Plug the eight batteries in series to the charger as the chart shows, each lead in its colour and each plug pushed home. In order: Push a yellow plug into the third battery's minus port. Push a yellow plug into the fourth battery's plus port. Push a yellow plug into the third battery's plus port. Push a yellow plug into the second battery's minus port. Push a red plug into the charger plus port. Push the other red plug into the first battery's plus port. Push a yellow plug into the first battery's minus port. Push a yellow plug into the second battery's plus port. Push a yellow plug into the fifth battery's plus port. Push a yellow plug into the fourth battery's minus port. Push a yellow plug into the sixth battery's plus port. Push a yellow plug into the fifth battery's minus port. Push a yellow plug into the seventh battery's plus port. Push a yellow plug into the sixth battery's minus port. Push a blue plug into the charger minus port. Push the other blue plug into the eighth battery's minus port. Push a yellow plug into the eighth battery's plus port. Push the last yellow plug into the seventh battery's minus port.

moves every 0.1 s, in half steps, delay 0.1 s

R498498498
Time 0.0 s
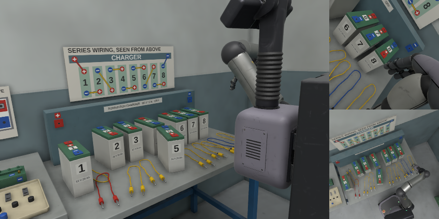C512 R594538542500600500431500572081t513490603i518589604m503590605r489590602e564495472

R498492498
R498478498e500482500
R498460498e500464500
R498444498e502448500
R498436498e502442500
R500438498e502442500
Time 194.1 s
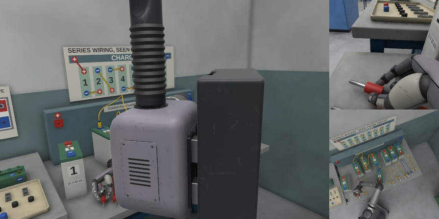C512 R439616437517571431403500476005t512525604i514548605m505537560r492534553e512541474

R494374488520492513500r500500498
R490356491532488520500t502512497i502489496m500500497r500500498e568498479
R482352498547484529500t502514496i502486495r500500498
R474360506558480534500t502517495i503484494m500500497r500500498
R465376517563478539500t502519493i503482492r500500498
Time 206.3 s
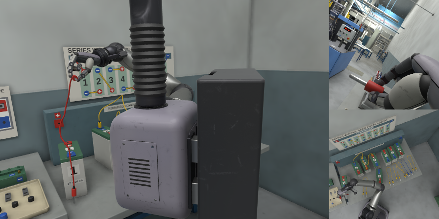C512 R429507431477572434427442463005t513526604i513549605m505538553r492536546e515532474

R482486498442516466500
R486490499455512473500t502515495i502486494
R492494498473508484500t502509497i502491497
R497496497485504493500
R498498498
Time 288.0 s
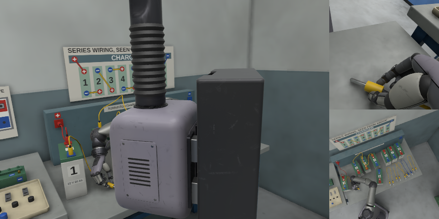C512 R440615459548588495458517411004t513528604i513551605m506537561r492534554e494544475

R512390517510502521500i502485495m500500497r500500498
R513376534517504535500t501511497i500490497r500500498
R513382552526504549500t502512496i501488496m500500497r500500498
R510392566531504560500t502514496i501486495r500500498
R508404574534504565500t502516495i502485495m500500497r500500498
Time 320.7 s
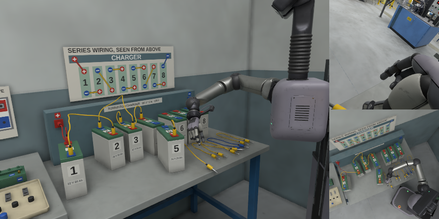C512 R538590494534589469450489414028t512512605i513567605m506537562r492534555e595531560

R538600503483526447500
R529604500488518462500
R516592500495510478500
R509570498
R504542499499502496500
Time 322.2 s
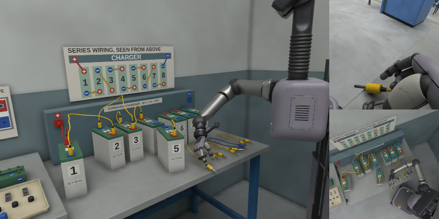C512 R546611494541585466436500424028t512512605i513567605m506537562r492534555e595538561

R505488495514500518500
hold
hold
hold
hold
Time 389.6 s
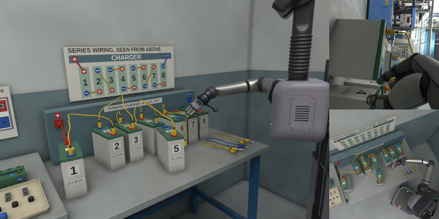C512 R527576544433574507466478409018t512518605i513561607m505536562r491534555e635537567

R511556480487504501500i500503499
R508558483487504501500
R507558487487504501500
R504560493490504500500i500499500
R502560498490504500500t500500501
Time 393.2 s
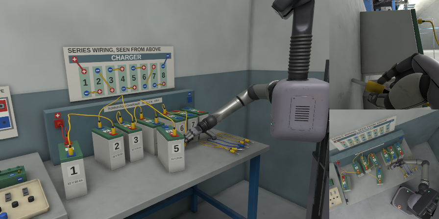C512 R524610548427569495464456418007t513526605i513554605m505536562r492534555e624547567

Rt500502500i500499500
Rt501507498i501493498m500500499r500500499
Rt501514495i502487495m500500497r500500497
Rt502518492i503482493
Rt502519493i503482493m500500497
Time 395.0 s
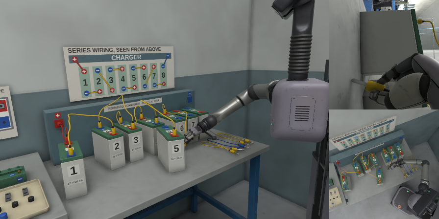C512 R524609548427569495464456418003t513530604i513552605m505538553r492535548e624547567

R504476491
hold
hold
R500496498
hold
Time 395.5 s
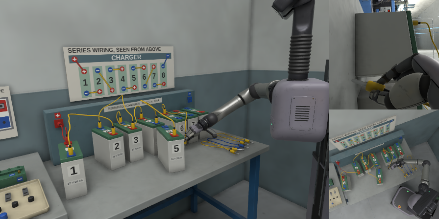C512 R525606547427569495464456418003t513530604i513552605m505538553r492536547e626546567

hold
R502484490502498498500
R504468480506498499500
R508440465513494499500
R511414451519490498500
R509386443523488497500
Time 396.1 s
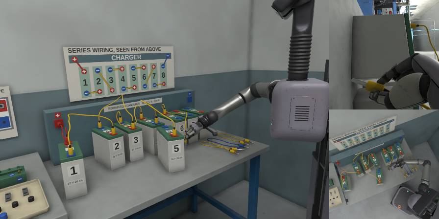C512 R525602545428569496464459416003t513530604i513552605m505538553r492536547e628544567

R502364437525488498500
R491352441525488498500
R476348445525488498500
R455352455525488498500
R431360462526488496500e420448500
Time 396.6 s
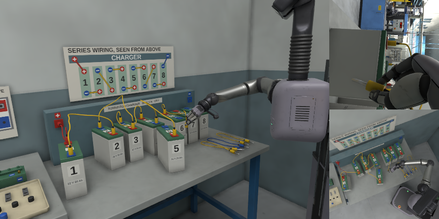C512 R525576533429570501472474408003t513530604i513552605m505538553r492536547e632537567

R402384461530488496500e385434490
R384418459531486497500e363436479
R385472466529486498500
R402520478523490499500
R434548493515494499500
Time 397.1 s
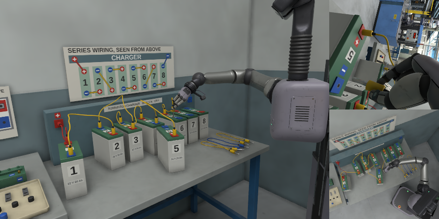C512 R507556526430571509481493402003t513530604i513552605m505538553r492536547e611525565

R462550504
R484536507
hold
hold
hold
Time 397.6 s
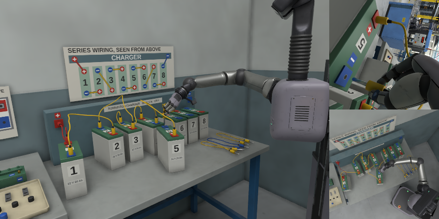C512 R498564526430571511483499401003t513530604i513552605m505538553r492536547e601526562

hold
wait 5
R502502498503500497500
R502508498506500493500
R502514498506500493500
R503516497
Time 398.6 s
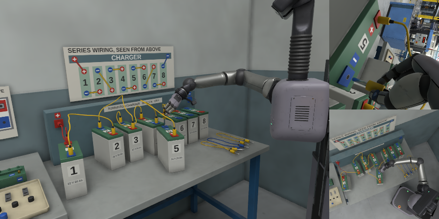C512 R498565526431572512483501401003t513529604i513552605m505538553r492536547e601525562

R503516497t500518493
R503516497
R501516496
R500520498
R500522498
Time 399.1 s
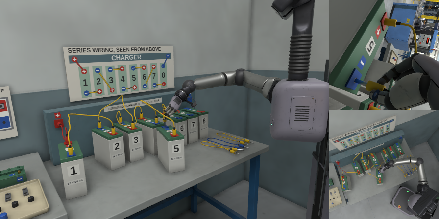C512 R498568526433573513483502401003t513530604i513552605m505538553r492536547e601526562

R500524498
hold
R500516500500500498500
hold
hold
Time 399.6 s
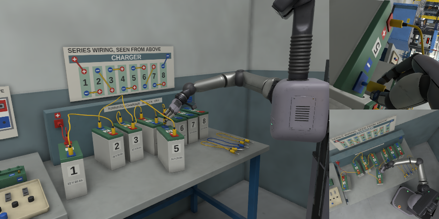C512 R498571526432573513483502401003t511530604i513552605m505538553r492536547e600527562

hold
R500504500497500495500t501509497i501491497
R500500498495500493500t501500500i500499500
R497496497496500491500t500498500i500501500
R495488495496500491500t500497500i500502500
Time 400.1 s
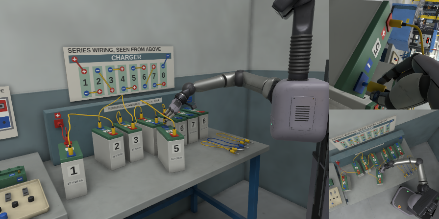C512 R499571526434574512483501401005t511529604i513553605m505538553r492536547e600527562

R495472495498500491500t500497500i500504500
R497460495498500491500t500497500i500504500
R499466496500500492500t500497500i500501500
hold
Rt501497500i500499500m500499504r500499504
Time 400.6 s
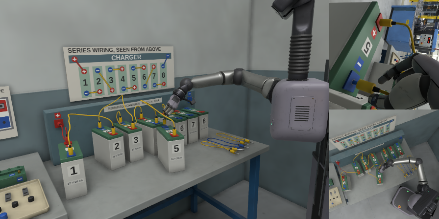C512 R498567526439578511483501401011t511524604i513557605m505538553r492536547e598525561

R500496498i500501500m500498506r500499505
Rm500499507r500500506
Rt501499500m500500506r500499505
Rt501505500i500496500m500501505r500499504
R498498498498500498500
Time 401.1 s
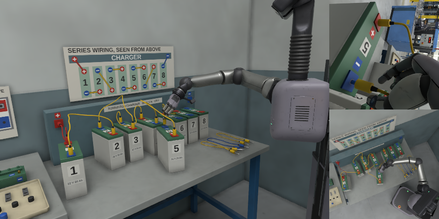C512 R498566526440579511483501401013t512521604i513558605m505536560r492535554e598524561

R497498497497500495500i500496500
R497498497497500493500t500504500i500496500
R497498497497500493500t499504500i500496500
R498498498498500491500t500504500i501496500
R498498498498500491500t500504500i501495500
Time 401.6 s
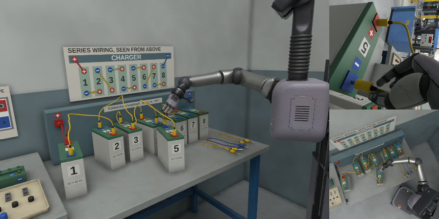C512 R497566526442581509483500401003t512528604i513551605m505537563r492534555e596524560

R498500498t500502499i500498499m500500499
R498504498499500496500t501506498i501495498m500500498r500500499
R500510498t501509496i501492496m500500497r500500497
R502514498500500498500t501506498i501495498
R502520498t501506498m500500497
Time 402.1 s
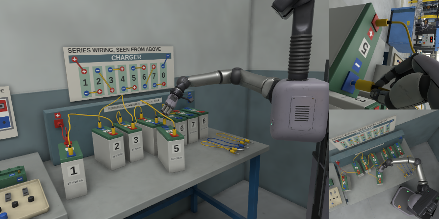C512 R497567526445583508483499401000t512532603i514547604m505537561r492534553e595524559

R502524498t501507498i501494498r500500498
R502526498t502508498i501493498m500500497r500500498
R502530498r500500498
R502534498t503509497i501493498m500500497r500500498
R502538500r500500498
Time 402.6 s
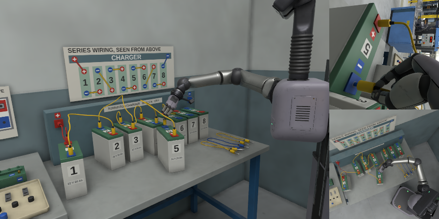C512 R497568525444583509483499401000t510531604i514546604m506537557r492534550e595524559

Rm500500498r500501498
Rm500500498r500501498
R502518498
hold
Rm500501498r500501499
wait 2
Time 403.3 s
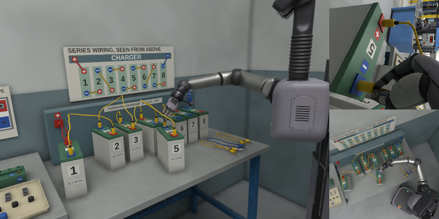C512 R497570526445583509483499401000t510531604i514546604m506538553r492536547e595525560

R502506498t503502499i500500499m500500502r500500502
R506490499t502490501i499511501m500499506r500498505
R517460496t502482501i499519501m500497507r500499506
R534430495498502498500t502481501i499520502m500499507e531480509
R563434504486508489500i500512500r500499504
R591464516468514478500t500494500m499501503r500499503
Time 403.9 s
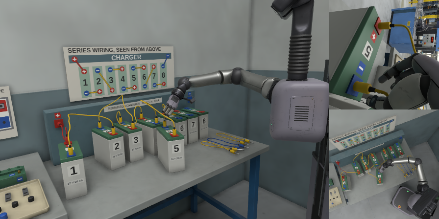C512 R500566526446584509483499401019t512517605i513562605m506536559r492535552e597523560

R610508531451520470500
R620542540438522467500
R626564541432522466500
R633574538430520466500t500501500i500500501
R636576533433518462500
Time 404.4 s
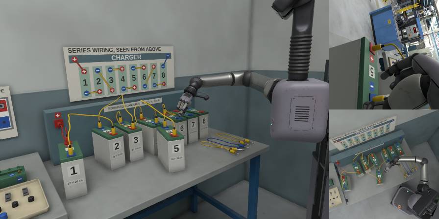C512 R521567531462591486469473409028t513511605i513567605m505537562r492534555e615530566

R639576528438516455500
R641576522449516443500
R640576517458514433500
R641576513469516421500
R639578509477518413500
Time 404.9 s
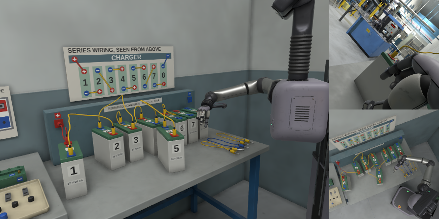C512 R549583536488587453445454430027t513512605i513567606m505537562r492534555e636539566

R638580505484520408500
R631586501488522409500
R605596499493518424500
R576602499496514446500
R543590500499508467500
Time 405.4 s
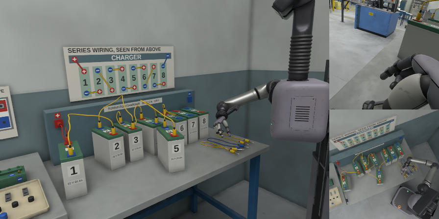C512 R577599537529575441418488444027t513512605i513567606m505537562r492534555e648542563

R522572501
R508544500
hold
hold
hold
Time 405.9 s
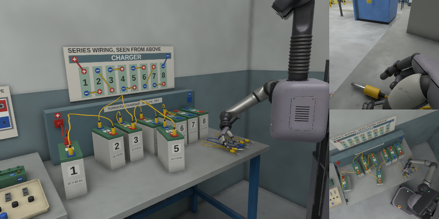C512 R583613537538570439415499447027t513512605i513567606m505537562r492534555e645542564

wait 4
R498498500
hold
hold
R496498489t500505500i500495500
R496498481500498500500
R497502479t500505500i500495500
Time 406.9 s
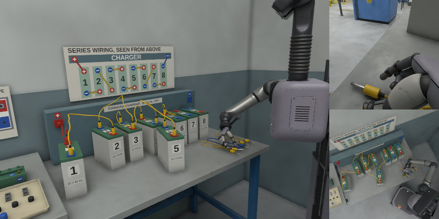C512 R583613537538570439415499447024t513514605i513565606m505537562r492534555e644542564

R496504483502498498500t500503499i500496499
R498508489502498498500t500508498i500491498m501500498r500500498
R499512496t500501500i500497500m501500500r500501500
R498516498t500504499i500495499m500500499r500500499
R498518498t500497501i500504501m500500501r500500501
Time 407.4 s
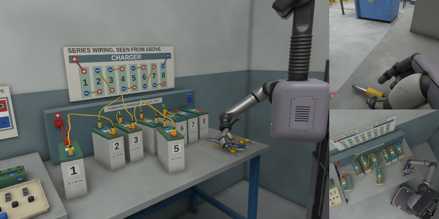C512 R583614534539570440416500445014t513521604i513557605m506537561r492534555e643542565

R498518498
R500516498
R500512498
R500508498
hold
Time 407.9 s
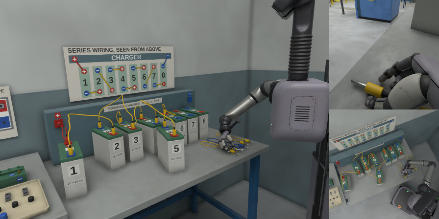C512 R583618534539570440416500445018t513519604i513561606m505537562r492534555e641542565

R500502500
Rt499499500
hold
hold
R500502498t499505500i500494500
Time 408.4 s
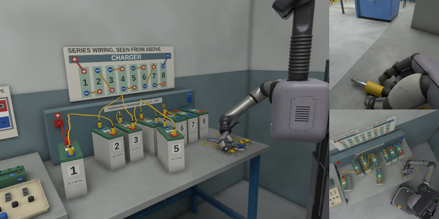C512 R583618534539570441416500445018t514519604i513561606m505537562r492534555e640542566

R500502498500500502500
Ri500494500
R500502498t498504500i500494500
Rt498503500i500494500
Rt498503500i500494500
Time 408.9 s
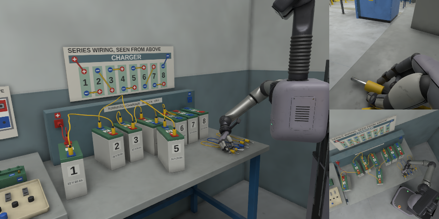C512 R583618534539571441416500445008t514525604i513553606m505537562r492534555e640542566

R500498500i501493500
R500496500t500508498i501490497
R500486498t501518494i503481492m500500497r500500498
R501470496t502522492i504478490
R501442494502498502500t501515496i503485495r500500497
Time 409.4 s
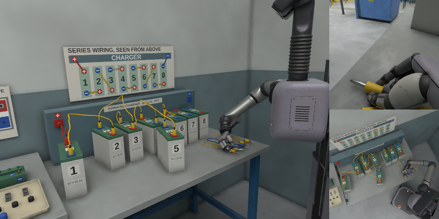C512 R583617534538571440416500445005t513526605i513549606m506537561r492534554e641542565

R501414494505498505500t501513497i502488496m500500497e557494484
R495386497512494511500r500500498e562492479
R489368504519492517500t501515495i502485494m500500497r500500498
R478360516527486525500t501517494i503483493m500500497r500500498
R468360523536484531500t502519493i504481492r500500498
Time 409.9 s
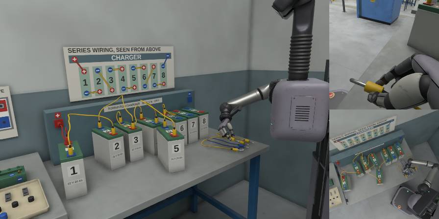C512 R582598534535577447418498443005t513526605i514549606m506537557r492534551e651541562

R460360530543482536500t502521492i503479490m500500498r500500498
R458362533546482539500t503523491i505477489m500500498r500500498
R458362533548484540500t503524490i505476488r500501498
R458364533548486542500t502518494i503482493m500501498
R458364533548488542500t501512497i502488496
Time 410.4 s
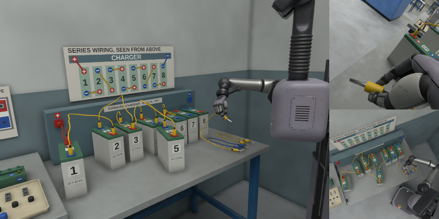C512 R573571542517596476426497433004t512527605i513549606m506537553r492534548e654541561

R458364533548492542500r500501499
R460362532548494542500
R462364530548496542500
R463362528548498542500
R465362527548500544500t501514496i502486495r500501500
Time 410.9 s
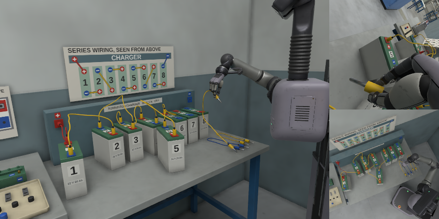C512 R564544550489599510431499428005t512526605i513549606m506538552r492536547e647538564

R468362523547502546500t501513496i502487495
R473364520549504548500
R478374516545506545500
R483388511542506542500
R488414508531506534500
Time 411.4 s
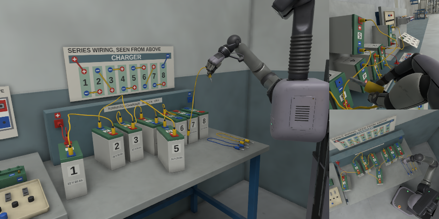C512 R557517556461583540429501429005t512526605i513549606m506538552r492536547e641531565

R491440504523504524500
R495464503
R498482500506502508500
hold
R498498498
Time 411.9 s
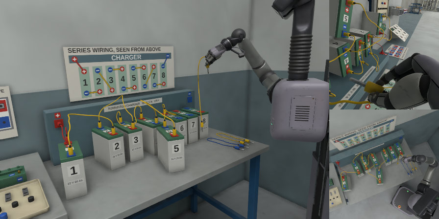C512 R556507557451571551427500431005t512526605i513549606m506538552r492536547e639529565

hold
hold
hold
hold
hold
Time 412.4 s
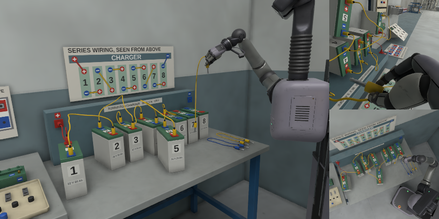C512 R556507557451571551427499431005t512526605i513549606m506538552r492536547e639529565

hold
R498500498
hold
hold
hold
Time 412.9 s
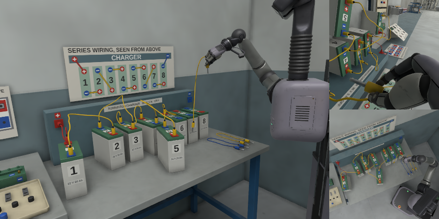C512 R556507557451571551427499431005t512526605i513549606m506538552r492536547e639529565

hold
hold
hold
hold
hold
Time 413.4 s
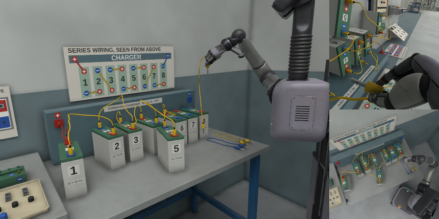C512 R556507557451571551427499431005t512526605i513549606m506538552r492536547e639529565

hold
hold
hold
hold
hold
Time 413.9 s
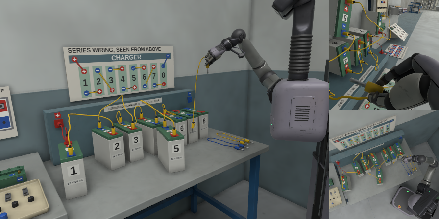C512 R556507557451571551427499431005t512526605i513549606m506538552r492536547e639529565

hold
hold
hold
hold
hold
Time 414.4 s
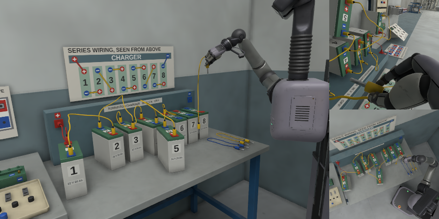C512 R556507557451571551427499431005t512526605i513549606m506538552r492536547e639529565

hold
hold
hold
hold
hold
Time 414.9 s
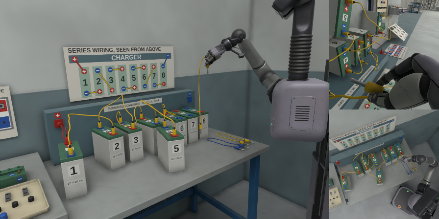C512 R556507557451571551427499431005t512526605i513549606m506538552r492536547e639529565

R490500508
R480502524502500500500
R460508550
R446516574504502501500
R437532598503504503500
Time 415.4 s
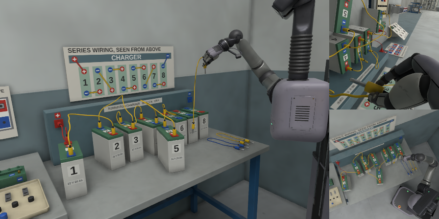C512 R552507562451570551427500431005t512526605i513549606m506538552r492536547e638529566

R435550612t501515495i503485495
R438572619503504503500t501518494i503483494
R442588618505502503500t501520493i503481492
R446602611505502503500t502521492i503478490
R448612601505504503500t504523491i502476489
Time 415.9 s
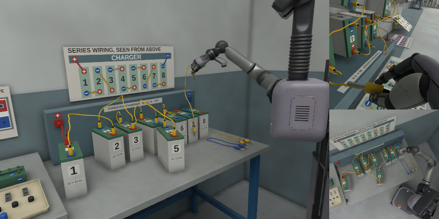C512 R539520585451569553426500432003t510528604i518549606m506538552r492536547e635530566

R446624584t508523491i499477489
R442632567503504503500t509523491i502476488
R435638543503502503500t509523491
R431638523505502503500e466520507
R428628519503502503500e456520504
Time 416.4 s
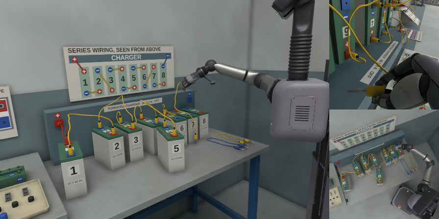C512 R527545600451567556425500434003t506528604i514548606m506538552r492536547e632532567

R432610521
R444578528502502502500
R459550528
R475526519t508521493i504478491
R488510509t507514496i502485494
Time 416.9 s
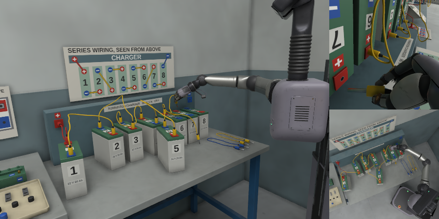C512 R516563605451565557424500435003t506528604i514548606m506538552r492536547e622535567

Rt507512497i502487496
Rt507513497i502486495
hold
hold
hold
